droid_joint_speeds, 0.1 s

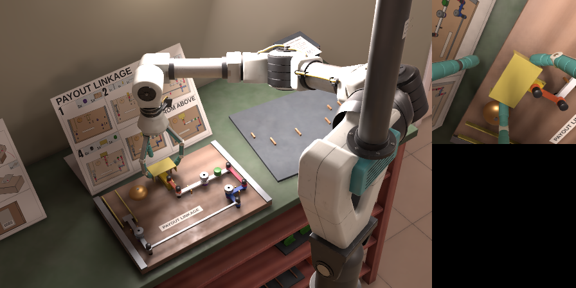R joints 65 19 -67 63 -118 90 57, 622 -41 61, 1 0 -100, -95 30 -1, 80, tips 0 -45 199, 41 23 199, -41 23 200. Torso joints 471. Base. Camera -389 808 1395, 49 -53 -70, -76 -65 -4

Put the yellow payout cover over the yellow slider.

[-0.03, 0.00, -0.01, -0.01, -0.01, -0.04, 0.00, 0.63, 0.000, 0.000, 0.000, 0.000, 0.000, 0.000, 0.012, -0.001, -0.007, 0.000, 0.000, 0.000, 0.00]
